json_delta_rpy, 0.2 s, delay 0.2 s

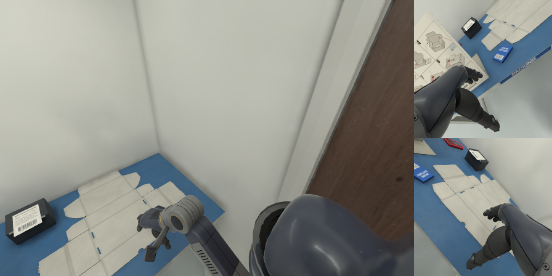R 441 -153 906, 10 4 -99, 94 31 11, 96, tips 15 -12 123, 21 106 124, 4 106 125, -13 107 122, -28 104 102. L 331 237 896, 5 0 -100, -100 9 -5, 96, tips 15 12 123, 21 -106 124, 4 -106 125, -13 -107 122, -28 -104 102. Base. Head -44 31. Camera 98 -67 1478, 61 -59 -53, -70 -72 0

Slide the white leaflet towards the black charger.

{"right": {"position": {"x": 0.0, "y": 0.4, "z": 0.1}}, "left": {"position": {"x": 0.0, "y": 0.3, "z": -0.1}}, "base": {"forward": 2.9, "left": -5.9, "turn_left": -0.4}}
